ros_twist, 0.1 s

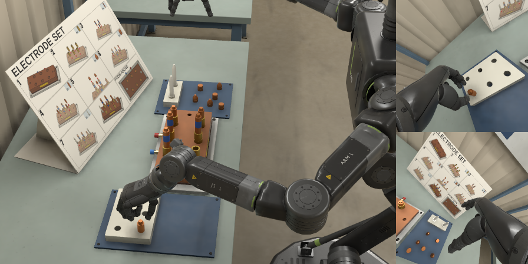R 550 -288 321, 0 0 -100, 100 0 0, 96, tips 15 -12 123, 24 105 124, 6 106 125, -10 40 66, -22 39 59. L 611 355 84, 0 0 -100, -100 1 0, 26, tips 15 -26 124, 23 -68 125, 6 -67 125, -10 -40 66, -21 -39 60. Base. Camera 359 1396 1192, 8 -78 -62, -99 -10 0

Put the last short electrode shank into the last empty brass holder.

right_twist: {linear: {x: 0.000, y: 0.000, z: 0.000}, angular: {x: 0.00, y: 0.00, z: 0.00}}
right_gripper: {position: 0.096}
right_thumb: {thumb_x: 0.000, thumb_y: 0.000, thumb_z: 0.000}
right_index: {index_x: 0.000, index_y: 0.000, index_z: 0.000}
right_middle: {middle_x: 0.000, middle_y: 0.000, middle_z: 0.000}
right_ring: {ring_x: 0.000, ring_y: 0.000, ring_z: 0.000}
right_little: {little_x: 0.000, little_y: 0.000, little_z: 0.000}
left_twist: {linear: {x: 0.000, y: 0.000, z: 0.000}, angular: {x: 0.00, y: 0.00, z: 0.00}}
left_gripper: {position: 0.026}
left_thumb: {thumb_x: 0.000, thumb_y: 0.000, thumb_z: 0.000}
left_index: {index_x: 0.000, index_y: 0.000, index_z: 0.000}
left_middle: {middle_x: 0.000, middle_y: 0.000, middle_z: 0.000}
left_ring: {ring_x: 0.000, ring_y: 0.000, ring_z: 0.000}
left_little: {little_x: 0.000, little_y: 0.000, little_z: 0.000}
cmd_vel: {linear: {x: 0.000, y: 0.000}, angular: {z: 0.00}}
